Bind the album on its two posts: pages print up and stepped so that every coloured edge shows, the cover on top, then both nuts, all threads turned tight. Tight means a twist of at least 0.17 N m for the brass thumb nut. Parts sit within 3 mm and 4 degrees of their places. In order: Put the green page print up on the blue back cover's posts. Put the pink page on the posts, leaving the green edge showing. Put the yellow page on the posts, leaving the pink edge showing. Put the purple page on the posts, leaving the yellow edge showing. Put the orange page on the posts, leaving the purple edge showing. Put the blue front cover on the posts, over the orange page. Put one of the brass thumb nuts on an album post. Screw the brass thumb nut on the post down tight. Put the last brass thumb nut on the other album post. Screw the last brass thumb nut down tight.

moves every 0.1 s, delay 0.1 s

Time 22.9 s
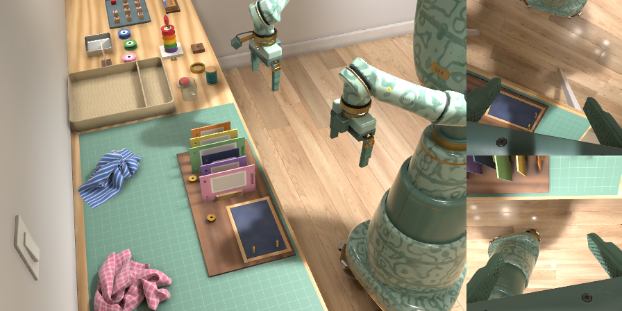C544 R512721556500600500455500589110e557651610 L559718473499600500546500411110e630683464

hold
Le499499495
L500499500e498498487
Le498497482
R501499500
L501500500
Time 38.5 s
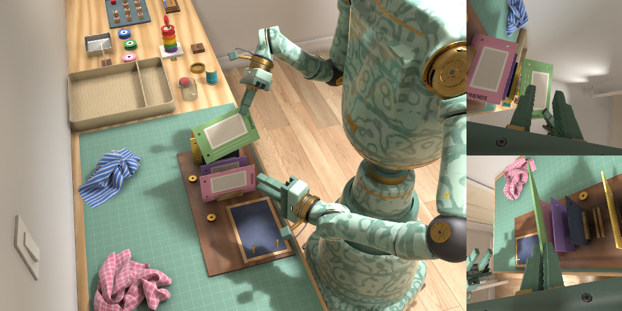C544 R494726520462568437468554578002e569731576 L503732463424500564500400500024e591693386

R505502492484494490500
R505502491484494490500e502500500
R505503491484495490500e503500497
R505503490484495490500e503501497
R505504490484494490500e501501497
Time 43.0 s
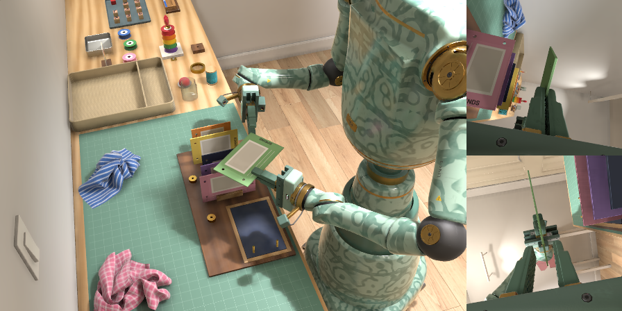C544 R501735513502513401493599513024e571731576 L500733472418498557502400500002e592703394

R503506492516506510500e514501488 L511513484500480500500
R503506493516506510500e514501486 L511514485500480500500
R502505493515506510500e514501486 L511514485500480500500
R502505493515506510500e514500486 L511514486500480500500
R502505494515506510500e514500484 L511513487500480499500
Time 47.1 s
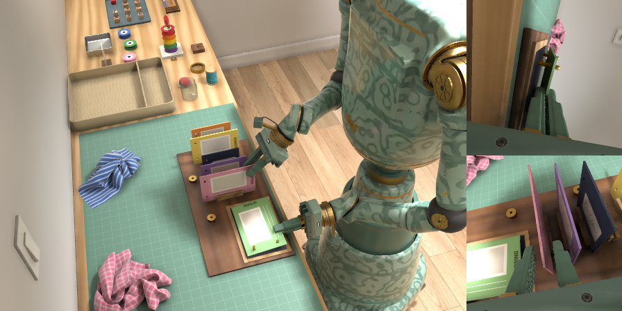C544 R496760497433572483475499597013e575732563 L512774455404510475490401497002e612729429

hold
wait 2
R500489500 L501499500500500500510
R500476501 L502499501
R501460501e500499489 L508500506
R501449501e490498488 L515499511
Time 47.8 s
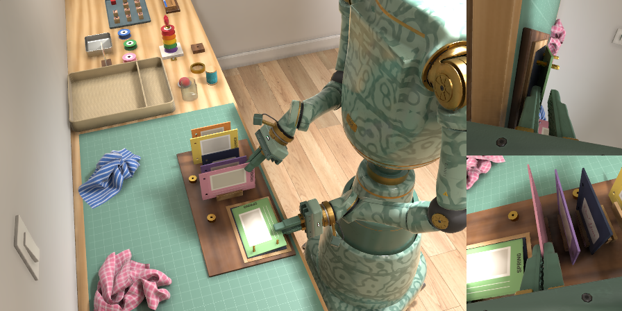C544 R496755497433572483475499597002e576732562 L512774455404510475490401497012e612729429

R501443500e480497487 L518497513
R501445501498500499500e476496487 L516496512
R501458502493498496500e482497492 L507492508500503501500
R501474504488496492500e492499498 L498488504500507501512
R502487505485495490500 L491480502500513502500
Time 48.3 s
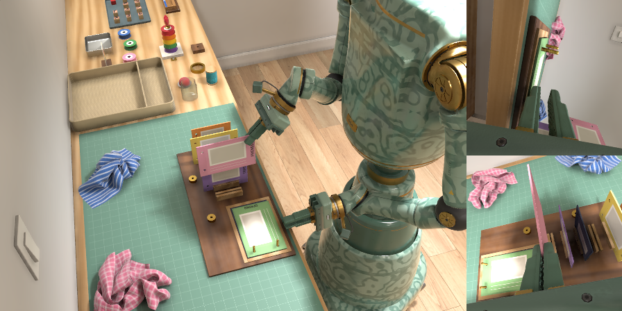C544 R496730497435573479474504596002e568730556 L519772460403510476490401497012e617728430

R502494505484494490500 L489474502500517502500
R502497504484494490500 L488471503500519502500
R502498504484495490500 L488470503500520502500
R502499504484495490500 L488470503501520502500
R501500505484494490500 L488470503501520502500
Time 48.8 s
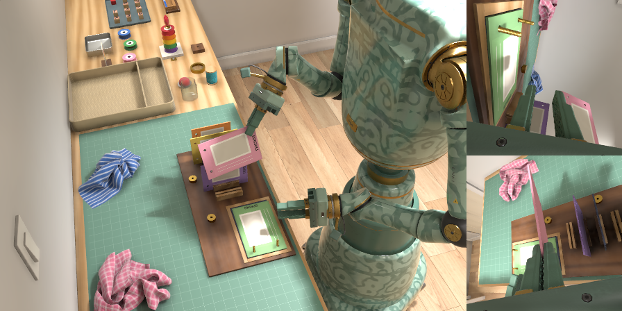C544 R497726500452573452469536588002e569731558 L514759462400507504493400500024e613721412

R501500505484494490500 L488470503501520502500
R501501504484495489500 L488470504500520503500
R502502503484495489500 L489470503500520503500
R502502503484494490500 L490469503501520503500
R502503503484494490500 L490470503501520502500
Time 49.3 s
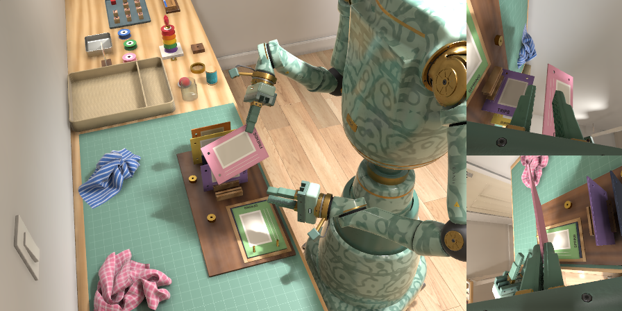C544 R498726502470563428471565570002e570732564 L508744463408503539497400501024e604709396

R501503503484494490500 L491471503501519502500
R501504503484494490500 L493477502500515502500
R502505502484494489500 L495484501500511501500
R503505501484495489500 L498492501
R502505501484495490500e501500500
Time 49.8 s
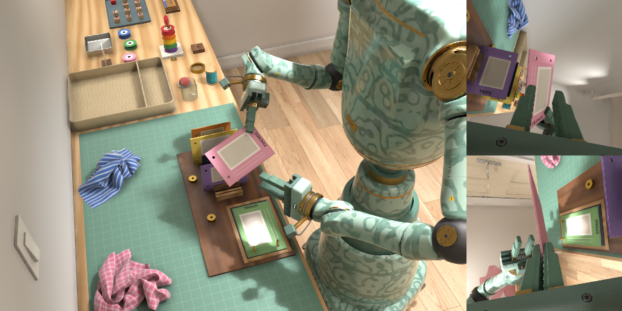C544 R499729503488543410479587544002e569732571 L504731464423500563500400500024e594696387

R503505500484495490500e500500498 L501499501500501500500
R503506500484494490500e497500499 L500499500
R502506500484494489500e496500499
R502506499485495490500
R502505498488496492500
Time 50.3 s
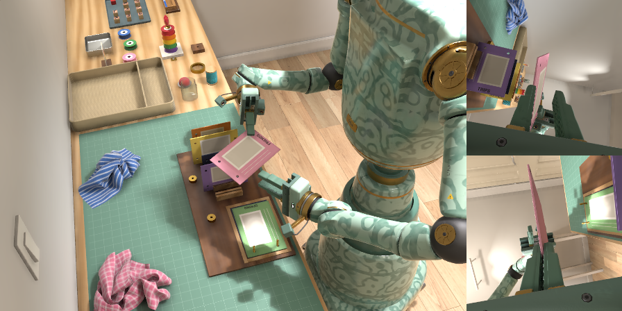C544 R500732503503515401493599515002e568732571 L504731464424500565500400501024e593694387

R502504499491497495500
R502501500495498497500
R501500500
hold
hold
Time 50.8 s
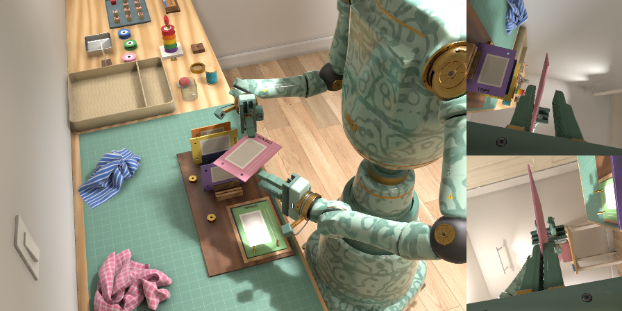C544 R500733503508501400502600501002e567731570 L504731464424500565500400501024e593694387

L499500506
L497500512
L493501520
L490501524500500501500
L489501521
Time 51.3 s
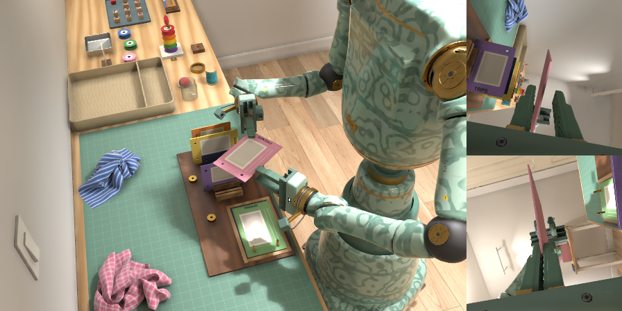C544 R500733503508501400502600501002e567731570 L502731470424500565500400500024e592697389

L491500513
L495499506
hold
hold
hold
L500500500500500500476
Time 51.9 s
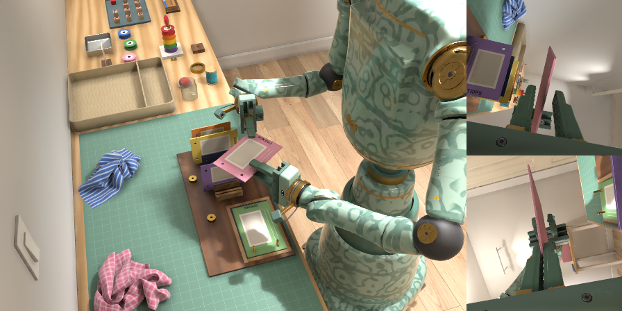C544 R500733503508501400502600501002e567731570 L499731475424499565501400500024e588702393

hold
hold
hold
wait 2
R500500500500500500522
hold
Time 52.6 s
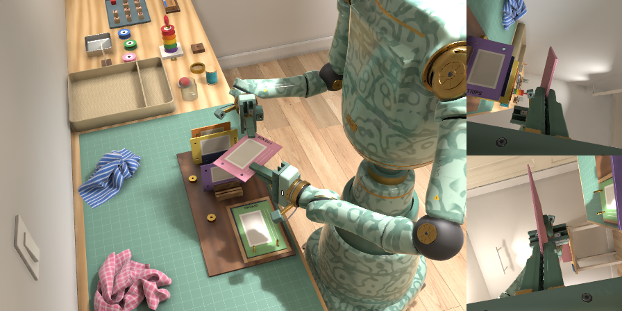C544 R500733503508501400501600501002e567731570 L499731475424500565501400500002e588702393

hold
hold
R500500506
R500500515
R499501524503501501500 L502501499500498500500
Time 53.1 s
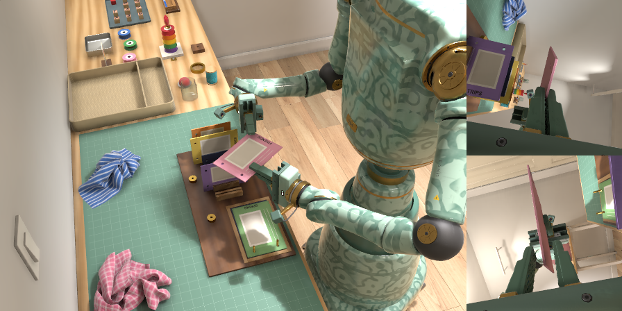C544 R500733504508501400501600501024e567731571 L499731475424500565501400500002e588702393

R498502529507502504500 L504503496500495500500
R497504526511504508500e506499516 L507507492500490500500
R498505518514505510500e508500508 L509510487501485500500
R499506511515505510500 L511513484501481500500e532521514
R499506508516505510500 L512514484500480500500
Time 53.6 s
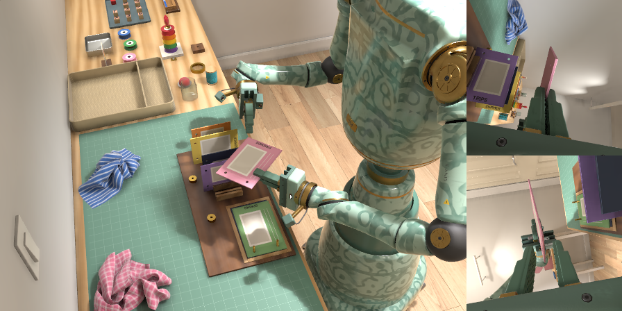C544 R499735516501519402491598519024e569731579 L501734471415500552500400500002e596707396

R498507509516506510500 L511514485499480500500
R498506509515506510500 L511515485500480500500
R498506509515505510500 L511515485500480500500
R498505509515505510500e510501497 L511514486500480500500
R498505510516505510500e510501495 L510514487500480500500
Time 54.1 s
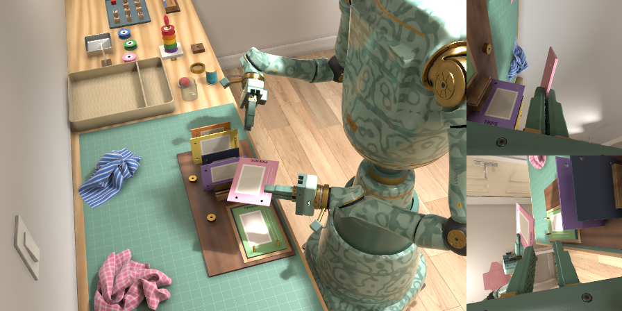C544 R498739521487544411478586546024e574731580 L507742463402500519500400500002e610716405

R498505511516506510500 L509514488500480501500
R498505510515506510500 L509517488500480501500
R498505510515505510500 L508523489500481500500
R498504511516505510500 L507532490500483500500
R497504511516506510500e512501490 L505541493500487500500
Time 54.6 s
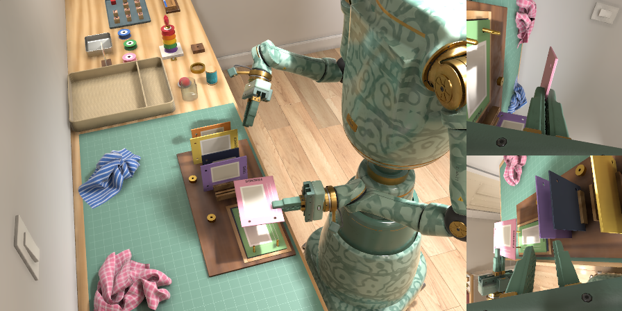C544 R497741526469563429470564570024e580731578 L511752456401500485500400500002e617724419

R497504511515506510500e514500488 L503541496500492500500
R498503511515505510500e514500489 L501533498
R498503511515505510500 L500521499
R498503511516506510500
R498502511516506510500 L500502501
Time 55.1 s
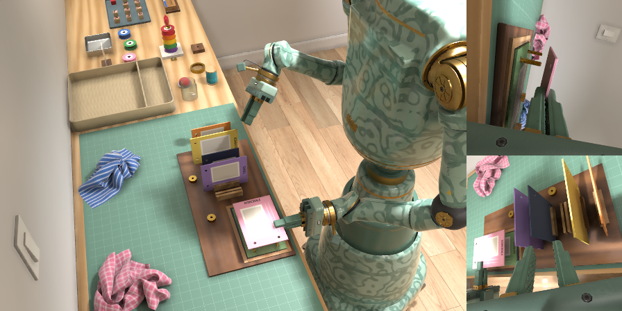C544 R496743532452573452468536588024e587732573 L512769455403499475501400501002e614729431

R498502512516506510500
R497504512515506510500
R496507511515506510500
R494512509513504508500
R493517504508502505500
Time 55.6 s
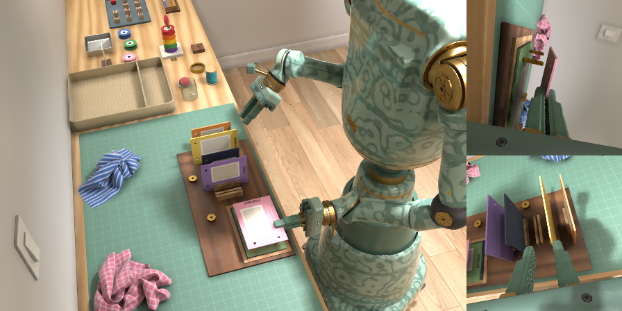C544 R495746538435573479474505596024e594730571 L512769455403500475500400500002e614729431

R494516501503501503500
R497508500501501501500
hold
hold
R500500500
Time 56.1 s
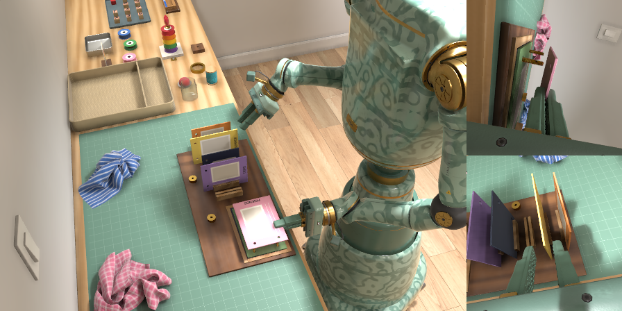C544 R493751538433572483475499597024e594730572 L512769455403500475500400500002e614729431

R498502500 L500499500501499498500
R493507498 L499497499503498493500
R488512497 L499497500503499491500
R484516496 L499500500
R484517496 L499504500
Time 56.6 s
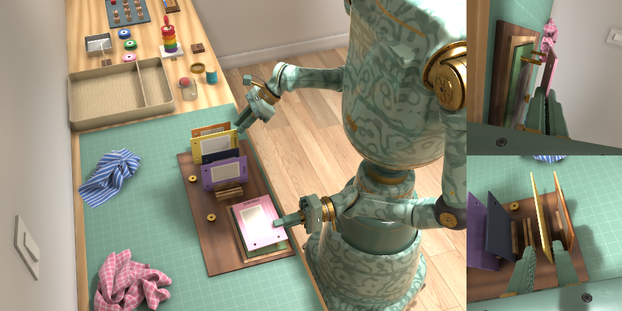C544 R489755538433572483475499597024e592731572 L512768455404509474491400497002e616729431

R486514496 L500507500
R492509498 L500509500
R497504499 L501512500
L501510500
R500499500499500500500
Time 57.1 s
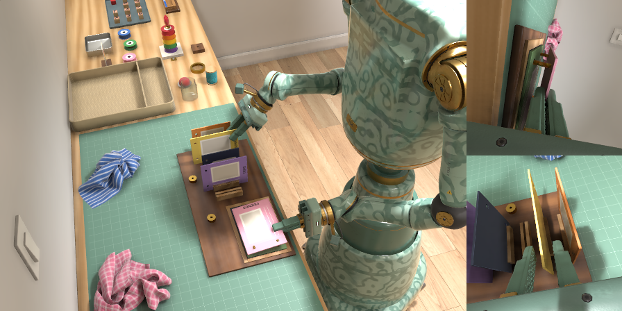C544 R484760536433572483475499597024e587732572 L511773455404509474492400497002e614729432

hold
hold
R501500500500500500476
hold
hold
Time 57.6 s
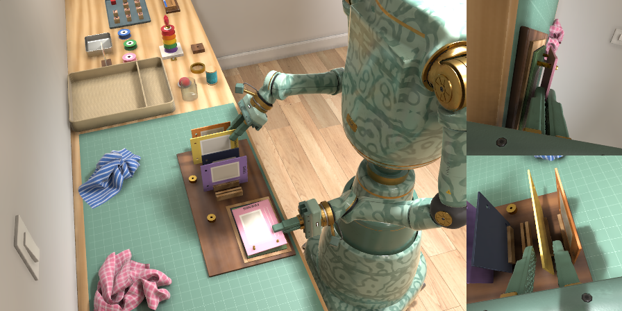C544 R484760536433572483475500597010e587731572 L511773455404509474491400497002e614729432

hold
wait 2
R500489500 L501500501500500500510
R500477500 L502500501
R500461501 L508499506
R500449501 L515499511
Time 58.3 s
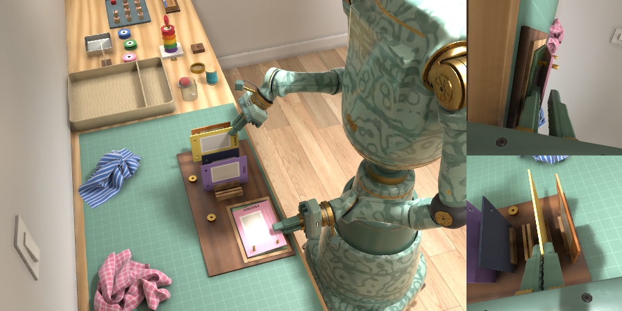C544 R484756536433572483475500597002e587732571 L512773455404509474491400497012e614729432

R501442500e481501481 L518497513
R502444499499500499500e474500484 L516495511
R503458495493498496500e474499488 L507492507500503500500
R505474491488496492500e478499490 L498489504500507501512
R506487488485494490500e483499495 L491481503501513502500
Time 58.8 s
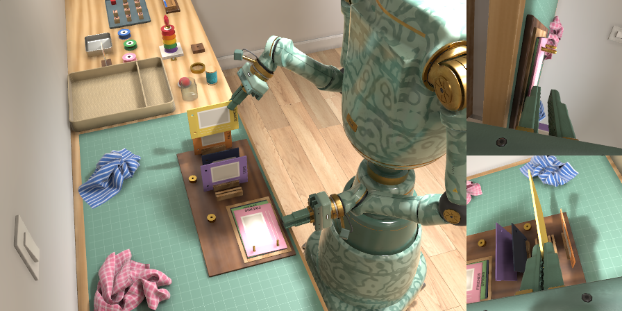C544 R485730536435573479475505597002e577732563 L519771460403509475491400497012e620729433

R506494488484494490500e486500504 L490474503501517502500
R506498488484494490500e489500506 L489471504500519502500
R507499488484494489500 L489471504500520502500
R507499488484494489500 L488470504500520502500
R506500487484494490500 L489470504500520502500
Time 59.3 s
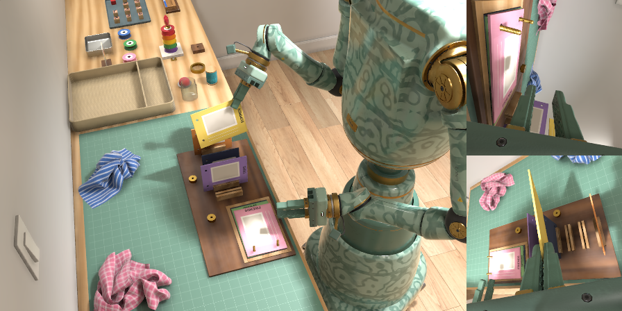C544 R488727529451573453469536588002e570731563 L514759462400506504494400499024e616723416

R506501487484494490500 L490470504500520503500e481476464
R507501487483495490500 L490469504501520503500e479475466
R507501487483495490500 L489469503501519503500e479474470
R506502486484494490500 L490470504501520502500
R506502486484494490500 L491470504500520502500
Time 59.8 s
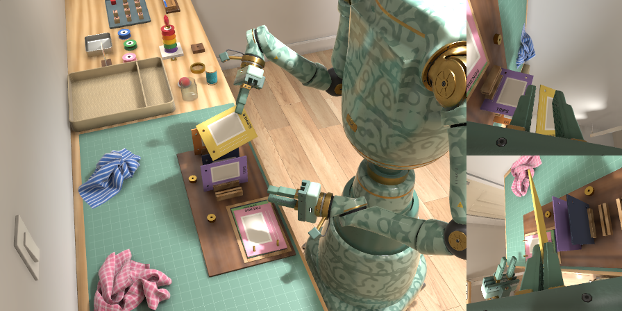C544 R491727522469562428471566569002e569731563 L508744464407502538498400500024e607711398

R506503487484494489500e499500499 L492471503500519502500
R507504486484494489500 L494477502500515502500
R507504485484494490500 L496484501500511501500
R507505485484495490500 L498492501
R507505485484495490500
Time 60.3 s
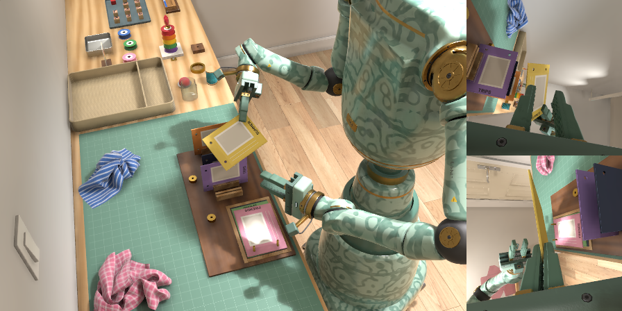C544 R494729515488542410479587544002e568731563 L505731465422500563500400500024e596697388

R507505484484495490500e500500491
R507505483484494490500 L500499501
R507505482484494490500e498500499
R507506483485495490500e498500502
R507505487488496492500
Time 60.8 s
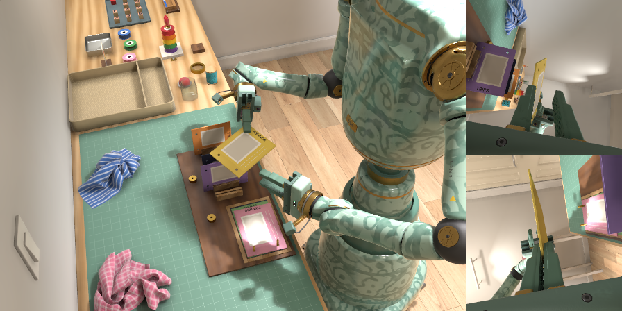C544 R498732506502515401493599515002e568731561 L505730465423500564501400500024e595697388

R505503490492497494500
R502501494496498497500
hold
R501500501
hold
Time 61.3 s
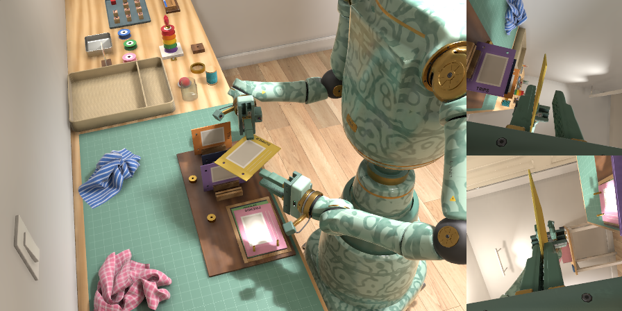C544 R499734501507501400502600501002e567731560 L505730466423500564501400500024e595697388

L500500501
R500500500 L499500505
L497501511501501500500
L493502520
L490502525
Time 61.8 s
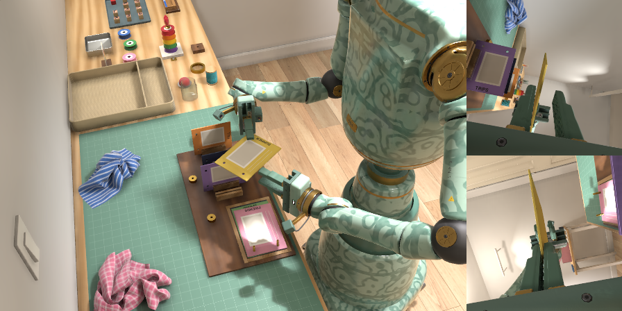C544 R500734502507501400502600501002e567731560 L504731468423499564500400500024e594698389

L490501521
L491500513
L495500506500500499500
hold
hold
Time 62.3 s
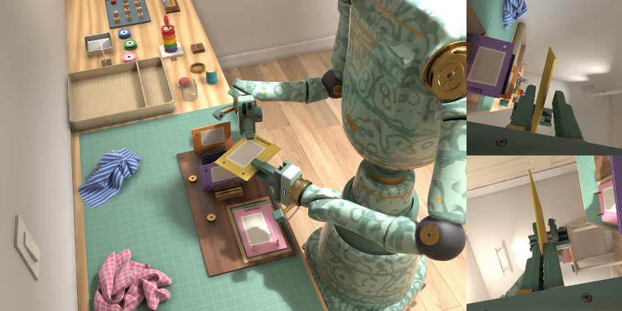C544 R500734502507501400502600501002e567731560 L500731476424499565500400499024e590704394

hold
L500500500500500500476
hold
hold
hold
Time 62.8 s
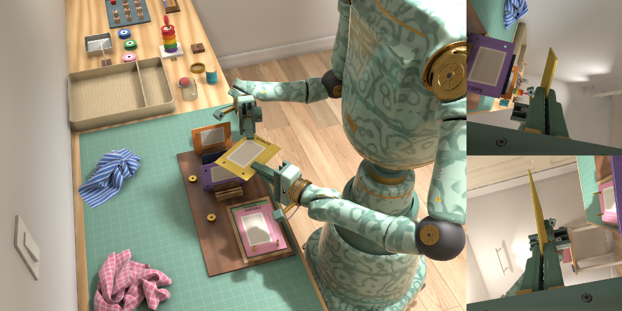C544 R500734502507501400502600501002e567731560 L500731476424500565500400499002e590704394

hold
hold
R500499500500500500522 L500499500
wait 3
R500500505
R499500515
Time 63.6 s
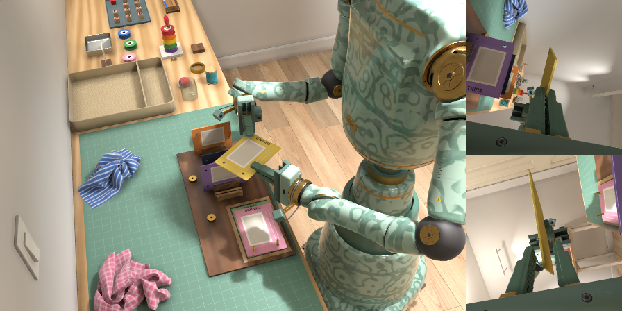C544 R500733502507501400502600501024e567731560 L499731476424500565500400499002e590704394

R499501522502501502500 L502501499500498500500
R499503524507503505500 L503503496500495500500
R501505518512504507500e509501507 L506507492500490501500
R502506507514505509500 L509510487500485501500
R502506499515505510500 L511513484500481500500
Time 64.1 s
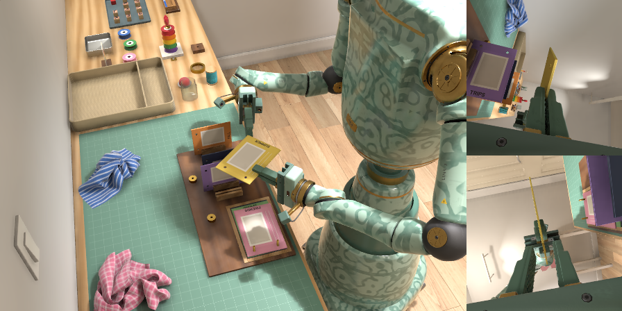C544 R499735511503514401495599513024e569732566 L501733474418499557500400499002e595707396

R501506496515505510500 L511514483500480500500
R501506498516505510500 L511514483500480500500
R501506498516506510500e513500498 L510514484500480500500
R501505498516506510500e513501504 L510514485500480500500
R502505498515505510500e512501507 L510514486499480500500
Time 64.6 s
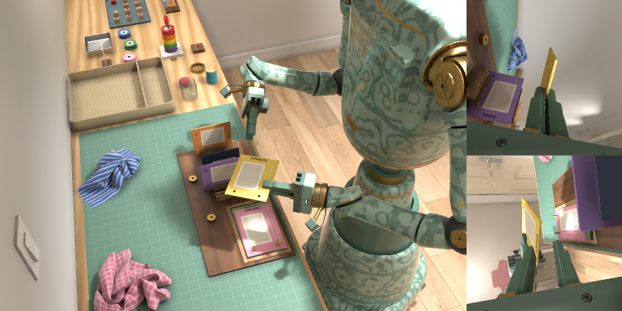C544 R500738510489540409481589542024e575732563 L506741465403500526500400499002e611717406

R501505499515505510500e511501507 L509514486499480500500
R501505499515506510500e510500507 L508514486500480501500
R501505499515506510500e511500503 L508517487500480501500
R501505499515505510500e510499500 L507523487500480500500
R501504499516505510500e508499502 L506532489500483500500
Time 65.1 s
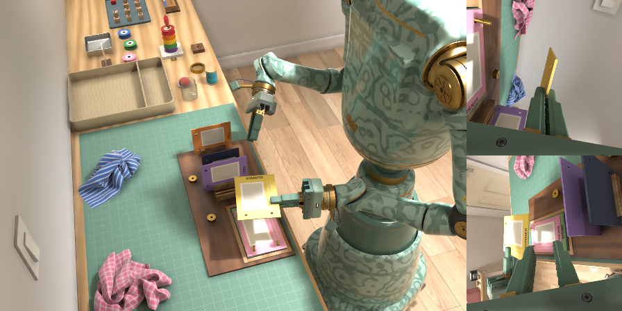C544 R500741509472560425472569566024e581732566 L510749458400499491501400500002e620724420

R501504500516506510500e508499501 L504541492500487500500
R500504500515506510500e508500499 L503541496500492500500
R501504500515506510500e506500501 L502533498
R501504500516505510500e505499502 L501521500
R501503500516505510500e506499497 L500509500
